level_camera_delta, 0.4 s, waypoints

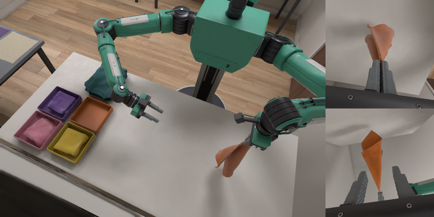R 12 816 433, 86 36 -35, 37 0 93, 44. L 338 655 249, -1 100 0, 38 1 93, 2. Base. Camera 1049, 3 86 50, 100 -4 0

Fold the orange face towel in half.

R504501499499500499500 L471497527501501500501 B500500500
